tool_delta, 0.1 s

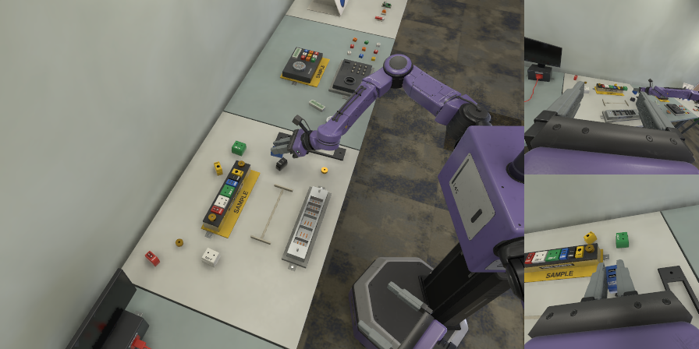R 57 1056 901, -79 55 26, 31 0 95, 20. L 250 816 258, -71 7 70, 68 -19 71, 94. Base. Camera 1178, 0 80 59, 100 -1 0

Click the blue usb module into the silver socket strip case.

R466443451497500502491 L499500500 B500500500
